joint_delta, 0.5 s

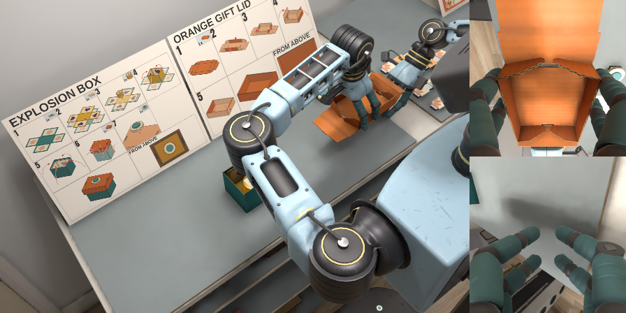R joints 81 79 -104 102 -51 59 -88, 413 -262 903, -2 66 -75, 3 -75 -66, 15, tips 18 -16 131, 19 16 131, -19 15 131, -19 -15 131. L joints 86 -1 -84 83 -94 84 85, 410 -141 994, 1 -19 -98, 100 3 1, 94, tips 19 56 133, 19 -54 134, -19 -52 133, -19 55 134. Torso joints 714. Base. Camera -110 489 1870, 53 -29 -80, -57 -82 -8

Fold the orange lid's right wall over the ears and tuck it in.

R500506504495503511492499t500500501i500500500m500500500r500499500 L444491441479452443492486t500489502i499518502m499521501r499479502 B500500500
